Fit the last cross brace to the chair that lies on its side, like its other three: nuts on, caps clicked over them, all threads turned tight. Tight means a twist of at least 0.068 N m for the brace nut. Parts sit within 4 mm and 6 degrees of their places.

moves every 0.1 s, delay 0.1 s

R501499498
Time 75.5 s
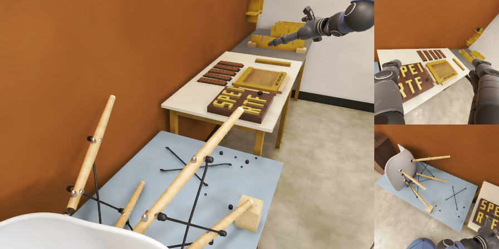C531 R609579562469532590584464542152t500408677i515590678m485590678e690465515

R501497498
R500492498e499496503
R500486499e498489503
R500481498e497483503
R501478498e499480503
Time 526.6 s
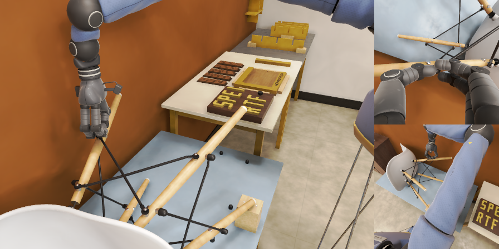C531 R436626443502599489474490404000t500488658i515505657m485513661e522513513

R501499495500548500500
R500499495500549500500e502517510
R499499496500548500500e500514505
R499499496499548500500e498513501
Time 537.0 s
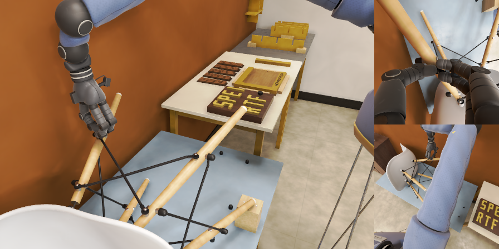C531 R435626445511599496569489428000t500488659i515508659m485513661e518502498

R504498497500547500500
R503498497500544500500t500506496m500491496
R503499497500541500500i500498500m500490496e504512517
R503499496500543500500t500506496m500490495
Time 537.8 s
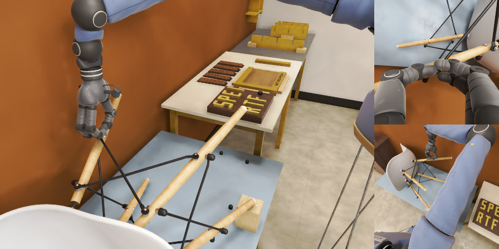C531 R436626442499599488446490416000t500488658i515504657m485513662e523514516

R500499496500548499500e500515506
R500499496500548500500e499514503
R500499496500544500500t500505498m500492497e498514501
R500499497500528500500t500501499m500498499e498506498
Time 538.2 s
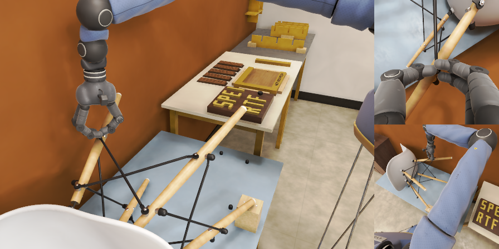C531 R435626441492599492406490468000t500489658i515504657m485513662e523519518

R501499498500512500500t500499500i500501500m500501500
Rt500497500i500503500m500502500e499497497
Rt500496500i500504500m500504500
Ri500504500m500504500
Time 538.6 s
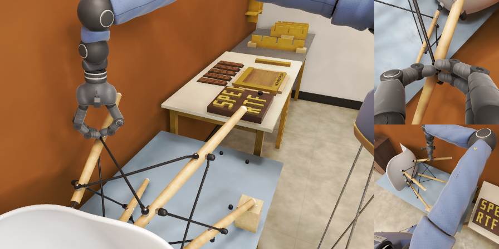C531 R435627441491599493403490478002t500486658i515506657m485515662e523517517

Rt500498500i500506501m500501499
R501498500500496500500i500506502m500499499
R502498500500479500500i500505502m500498499
R503498501499462500500
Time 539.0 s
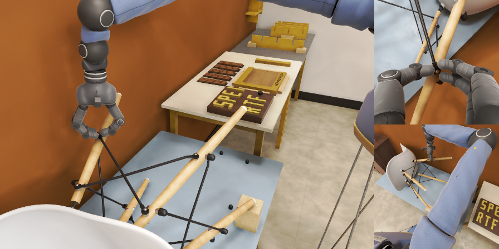C531 R435627441492599492406490467008t500484658i515513659m485516661e523517517

R503498501499454500500i500502501m500499499e499492495
R502498502500453500500
R502498502500452500500
R502499502500452500500e494488482
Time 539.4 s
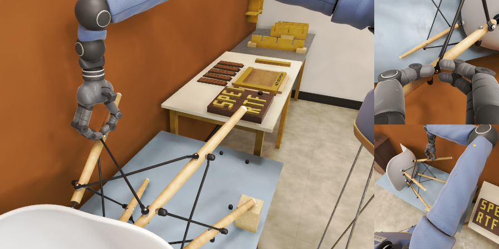C531 R436627442500599488448490415008t500484658i515514660m485515660e523512515

R501498502500452501500
R500497502500452501500
R501498502500451500500e492484472
R500498502500451500500
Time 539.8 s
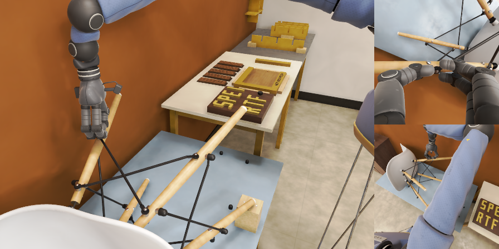C531 R436627444507599490515489402008t500484658i515514660m485515660e521505507

R499498501500450500500
R498499501500451500500t500502500i500498500m500497500
R499498500500462501500t500505500i500495500m500495500
R500498500500478501500m500495500
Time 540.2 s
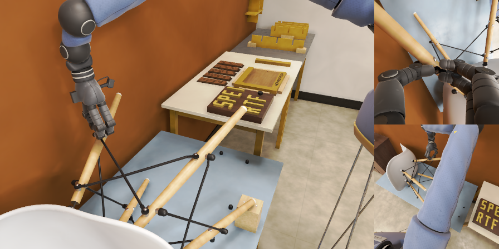C531 R435627444512599496573489432004t500486658i515513660m485513660e519499495

Rt500504500i500495500m500500499
R501499500501500500500t500500499i500500499m500498499
R502499499501518500500t500502498i500499499m500496498
R503499497500537500500t500504497i500497498m500493497
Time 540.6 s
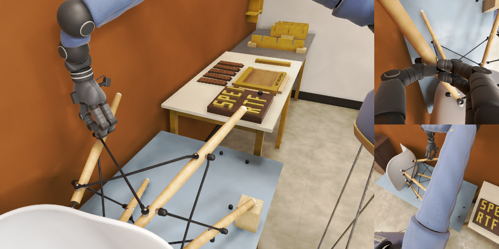C531 R436627445511599496566489426001t500488658i515509659m485513661e519499496

R504499498500548500500t500506496i500496498m500492496
R504498497500550500500
R504499496500549499500i500498499m500491496e504521523
R503499496500549499500t500506497e504519520
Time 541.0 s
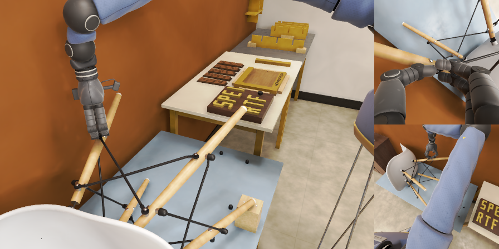C531 R436627443506599489500489401000t500488658i515506657m485513661e521507508

R503498495500549500500i500499500e504519519
R502499495500548500500i500499500m500490495e504520518
R501499495500548500500e502519513
R501499495500548499500e501517509
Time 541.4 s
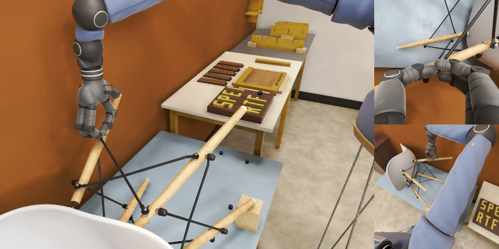C531 R436626442498599488442489419000t500488658i515505657m485513662e523514516

R500499496500549499500e500516506
R500499496500549500500e498515502
R500499497500540500500t500504498m500494497e498510500
R501499498500522500500t500501500m500499500
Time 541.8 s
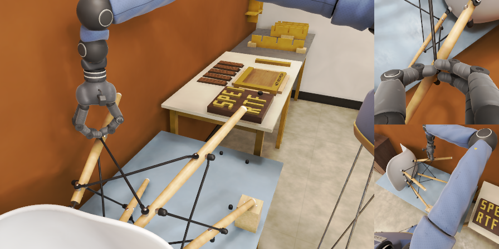C531 R435626441492599492405490472000t500489658i515505657m485513662e523518518

R501499498500508500500t500498500i500502500m500501500e498499496
Rt500497500i500503500m500503500
Rt500495500i500505500m500504500
Ri500506501m500502499
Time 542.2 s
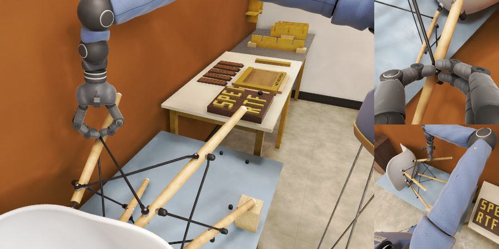C531 R435627441491599492403490479003t500486658i515508657m485516662e523517517

Ri500506502m500500499
R502498500500491500500i500505502m500499499
R502498501500473500500m500499499
R503498502500458500500i500502501e499492495
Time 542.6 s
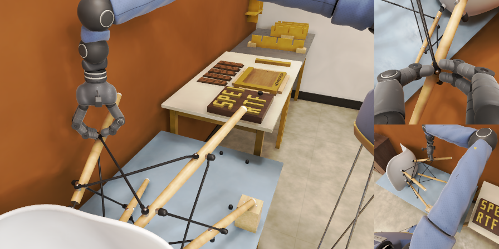C531 R436627441493599491408490463009t500484658i515514659m485516661e523517518

R503498502500452500500
R502498501500452501500m500499500e497488489
R502499501499452500500
R501498502499451500500
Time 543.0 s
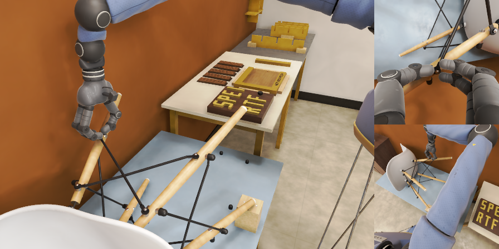C531 R436627442500599488453489412009t500484658i515514660m485515660e523511514

R501498503500452500500e493486478
R500498503500452501500
R500497502500451501500
R500499502500451500500e491485467
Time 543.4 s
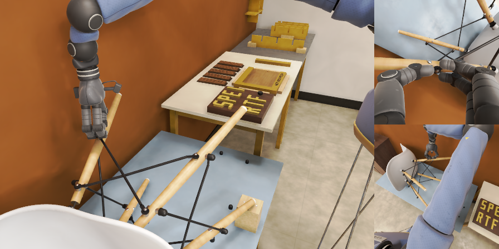C531 R436627444507599490521489403009t500484658i515515660m485515660e521504506

R499498501500450500500
R498498500500453501500t500504500i500496500
R499498500501465501500t500505500i500495500
R500498500501481500500e496502487
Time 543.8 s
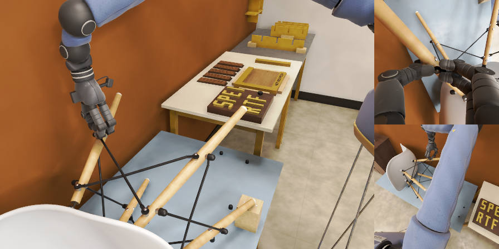C531 R435627445512599496575489435004t500487658i515512660m485515660e519497494

R501498500t500504500i500495500
R502499500500504500500t500504500
R503499498500523500500t500499500i500499500m500499500
R504499497500541500500t500501498i500499499m500497498
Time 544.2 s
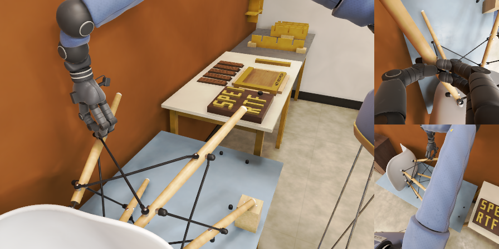C531 R435626445512599496570489430000t500489659i515508660m485515660e519499496

R505499497500549500500t500504497i500498498m500495498e503521526
R504498497501549500500t500506496i500496497m500493497
R504498496501549500500
R503498495500549500500t500506496
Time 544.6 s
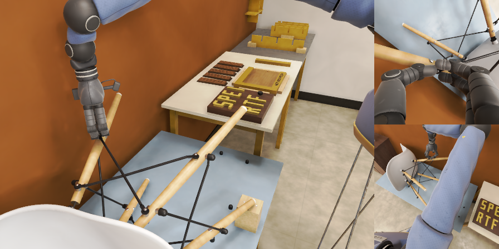C531 R436627444506599490508490401000t500489658i515505657m485514660e521507508

R502498495499549500500t500507496e504520520
R501498495500548500500m500493496e503517515
R501498495500548500500i500498500m500492496e502517512
R500498495500549500500e501516509
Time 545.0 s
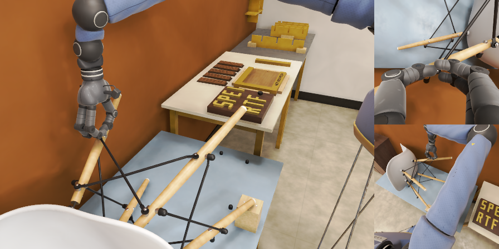C531 R436627442498599489441490420000t500489658i515504657m485514661e523514516

R500498495500549500500e500515506
R500498496500549500500e499516504
R500498497500538500500t500503498i500499500m500496498e498511500
R500498498500521500500t500499500i500501500m500499500
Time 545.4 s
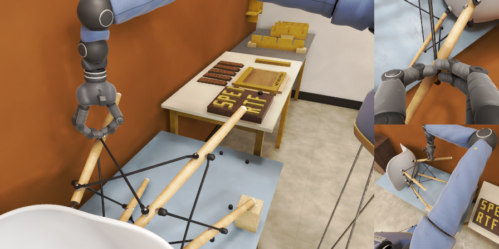C531 R435627441491599492404490473000t500490658i515504658m485515661e523518518

R501498499500507500500t500498500i500502500m500501500
Rt500497500i500503500m500503500
Rt500496500i500504500m500505500
R501499499t500496500i500507501m500502500
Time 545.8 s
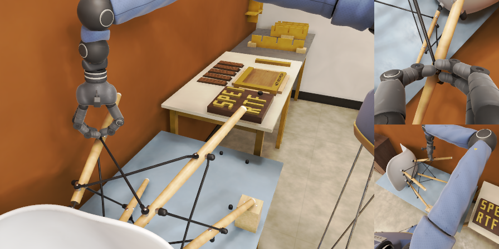C531 R435626441491599493403490479003t500486659i515506658m485517661e523518518

Ri500507501m500498499
Ri500506502
R501498499500497500500
R502498500500481500500
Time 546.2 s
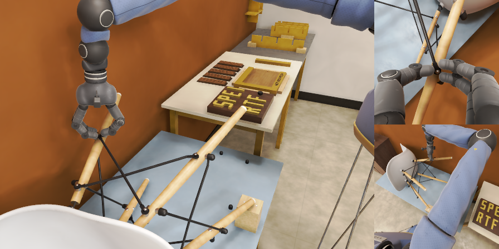C531 R435627441491599492403490477008t500484658i515514660m485516660e523519518

R502498501500463500500
R502498501499454500500e499492495
R503499501499452500500i500501500
R502498502500451500500e496488487
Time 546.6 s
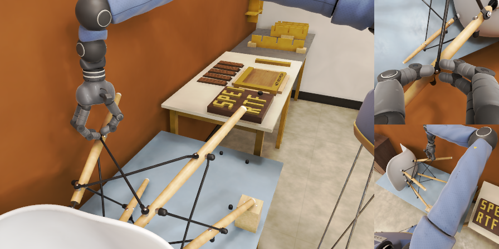C531 R436627442497599488433489426008t500484658i515514660m485515660e523515516

R502498502500452501500
R501498502500452501500e494486481
R500499503500452500500
R500498502500451500500
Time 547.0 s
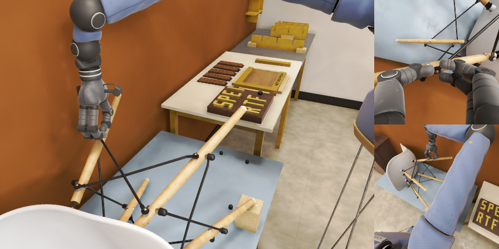C531 R436627443505599489496489401009t500484658i515515660m485515660e521508510

R500498502500452500500e492485471
R499498502500452501500
R498498501500450501500
R499498501501459500500t500505500i500495500m500495500
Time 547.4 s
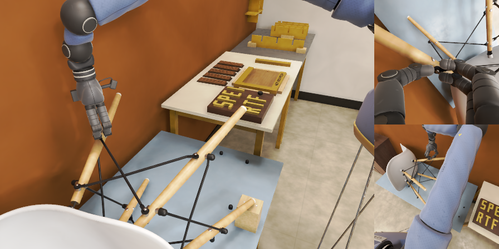C531 R435627445511599494562489422009t500484658i515515660m485515660e519501499

R500498500501473500500e494500482
R500498499500487501500t500505500i500495500m500495500
R501499500500497500500t500504500i500495500m500500499e497510499
R502499500501512500500t500500499i500500499m500497498e498512504
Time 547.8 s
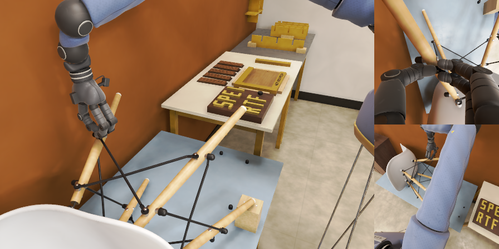C531 R435626445512599497579489440000t500489659i515509660m485514662e518501495

R504499498501532500500t500502497i500499498m500494496
R505499497500546500500t500504496i500497498m500491496
R505499497500549500500t500506496i500497498e504521525
R503498497500547500500e504514519
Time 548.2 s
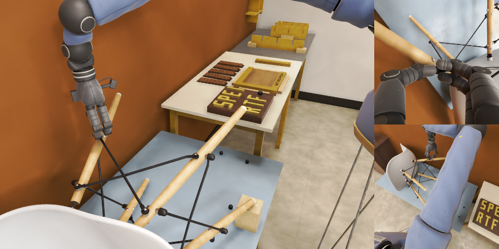C531 R436627444508599492535489407000t500488658i515507658m485513661e520507505

R503498496500543500500i500498499m500491496
R503498496500542500500e503516516
R503499496500543499500e503515514
R502499496500546499500t500507496e503515513
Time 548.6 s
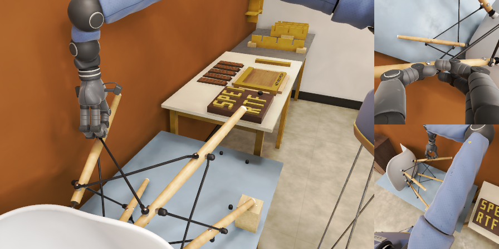C531 R436627443502599489473490404000t500488658i515505657m485513661e522512513

R502499496500547500500
R502499496500547500500t500506497
R501499496500534500500t500502499m500496498
R501499497500518500500t500499500m500500499
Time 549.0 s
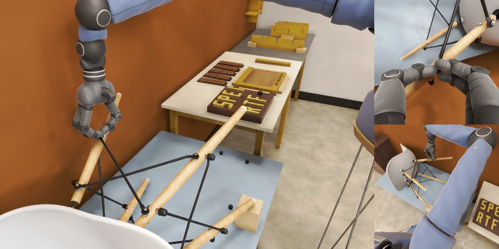C531 R436627442495599489422490438000t500489658i515505657m485514662e523517518

Rt500498500i500502500m500502500
Rt500496500i500504500m500503500
Rt500496500i500507501
Ri500507502m500500499
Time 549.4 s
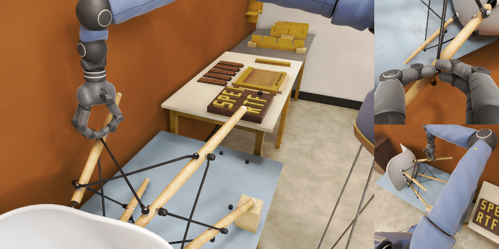C531 R436627442495599490419490442005t500485658i515509657m485516661e523518518

Ri500505502
R502498500500487500500i500503502e499498497
R502498502500470500500
R502497502500460500500i500502501e497490490
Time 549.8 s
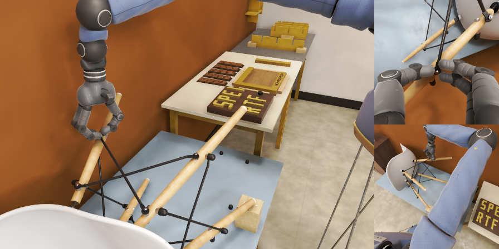C531 R436627442497599489433490427008t500484658i515513659m485515660e523516517

R501498502500458500500
R500498502500457500500e495488484
R501499502500457500500
R500497502502457498500
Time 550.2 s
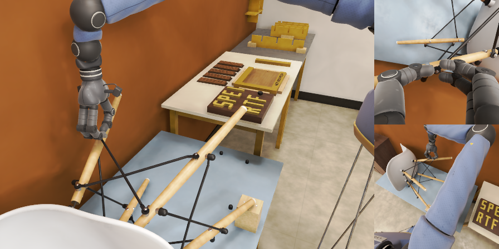C531 R436627444504599489488489401009t500484658i515515660m485515660e522511512

R500498500505457496500e484484452
R499498499505469496500
R500497498503486498500
hold
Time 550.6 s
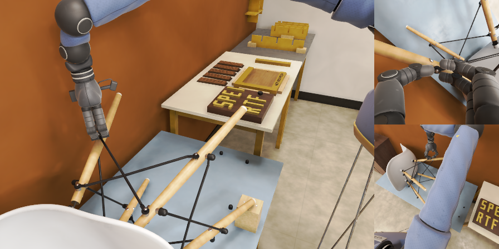C531 R436626444512599497531494405009t500484658i515515660m485515660e518505498

hold
hold
hold
hold
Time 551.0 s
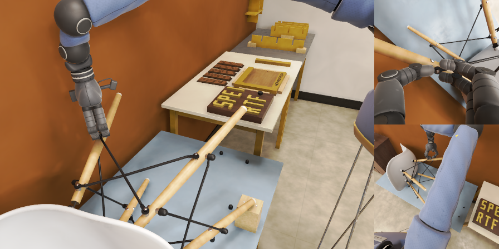C531 R436626444512599497531494405009t500484658i515515660m485515660e518505498

R501499498
hold
hold
R502499499501500501500
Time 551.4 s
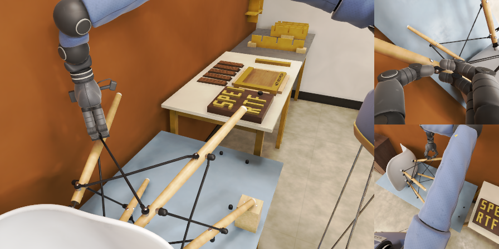C531 R436627444512599497531494405009t500484658i515515660m485515660e517505498

Rt500504500i500496500m500495499
R502498499t500505500i500495500
Rm500495500
Rt500504500i500495500m500500499
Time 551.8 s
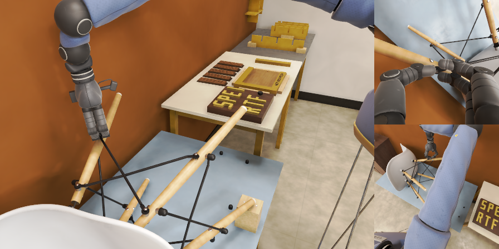C531 R436626444511599498531495405001t500488659i515510660m485513661e518505498

Rt500501499i500499500m500497499
Rt500506496i500496497m500493496
Rt500510493i500493495m500488494
Rt500512492i500492495m500487493
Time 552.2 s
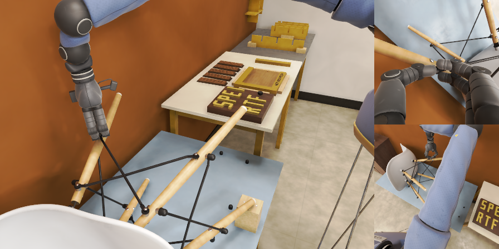C531 R436627444511599498531495405000t500489659i515506657m485513661e518505498

Rt500513492i500493497m500486493
hold
Rm500485492
Rt500513491m500484492
Ri500496498
R502499498500501500500
R502499498500508500500
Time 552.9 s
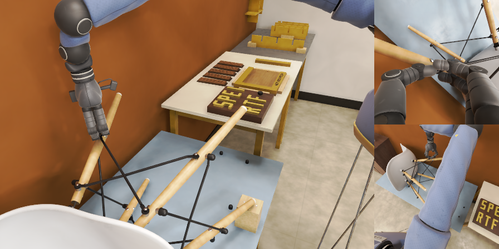C531 R436626444511599498530495405000t500489659i515502656m485514661e518505498

R502499498500515500500
R502499498500518500500
R502499498500519500500
R502499497500519500500
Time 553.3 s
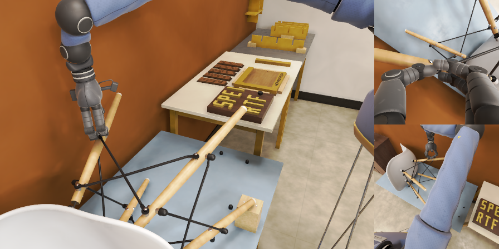C531 R436626444511599496510495401000t500489659i515502656m485514661e518508502

R502499497500519500500e500508505
R502499497500519500500
R502499497500519500500
R502500497500519500500
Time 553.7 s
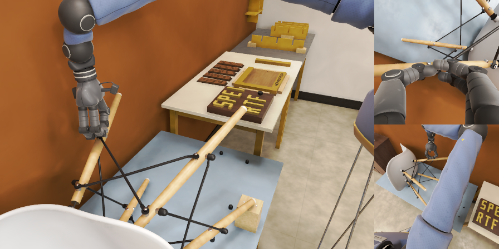C531 R437626443509599493482495402000t500489659i515501656m485514662e519510506

R501500497500519500500
R501500497500519500500
R501500497500518500500
R501499498500512500500
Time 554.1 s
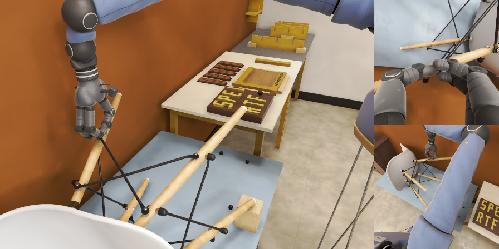C531 R436626443507599491456494410000t500489659i515501656m485514662e520514510

hold
hold
Rt500510494i500497499m500487494
Rt500504498i500499500m500495498
Rt500499500i500501500m500501500
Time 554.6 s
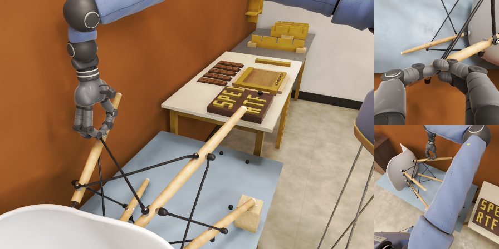C531 R436626443506599490450494413000t500489659i515501656m485514662e520514510

Rt500498500i500502500m500503500
Rt500496500i500504500m500504500
Rt500496499i500509501m500503499
R502498499i500510503m500500499
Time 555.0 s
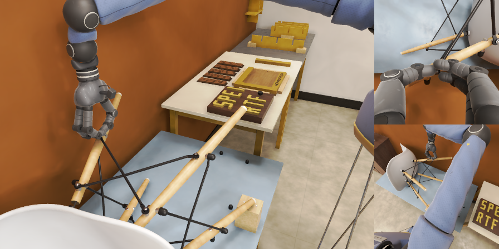C531 R436627442506599490450494413002t500486659i515504657m485516662e520514510

hold
Rt500499500i500505502m500498499
hold
hold
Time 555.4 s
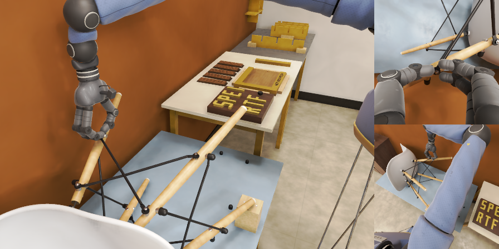C531 R436627443506599490450494413009t500484658i515514660m485515660e520514510

hold
hold
hold
R501498500
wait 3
R502496499
R502494499
R501491499e499492494
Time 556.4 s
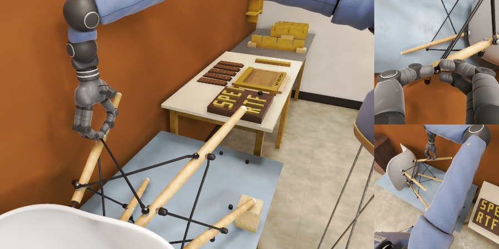C531 R437626443506599490450494413009t500484658i515514660m485515660e521514511

R502488500t500496501i500505501m500504500e499488493
R503483500t500491501i500510501m500509500e501489497
R507479502t500492500i500509500e504491504
R519478509501499504500e514489522
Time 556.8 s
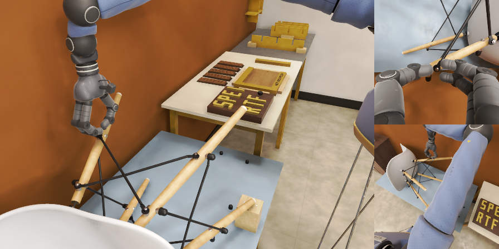C531 R437620443506599490450494414023t500476659i515522660m485522660e522508511

R530479516501498509500e527488544
R540485520502496516500
R542493519503494520500
R545501518505493523500
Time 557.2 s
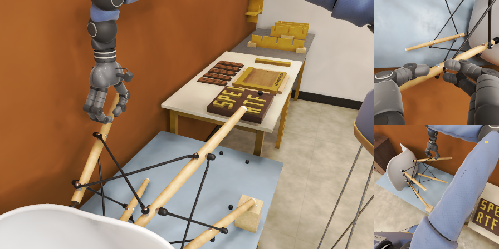C531 R449614450489599493455489411027t500475658i515524660m485524660e537504533

R545506518507493525500e541508552
R547511518508492525500e538511545
R551514519510490524500e535517541
R554517521512488518500e530518534
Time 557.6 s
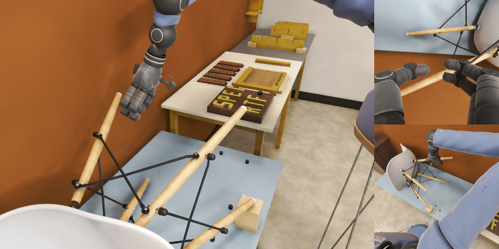C531 R467618458456590499471485406027t500475658i515524660m485524660e553508552

R556521522513487510500e525517527
R555524521512487501500e521515521
R555527520512486494500e519514519
R553528518511485488500e518513517
